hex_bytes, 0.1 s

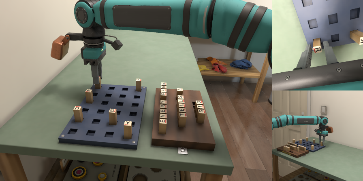R -137 332 688, 0 100 0, -12 0 -99, 30. Camera 371, 0 49 87, 100 -1 0

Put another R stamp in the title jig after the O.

800800800800800800BA9
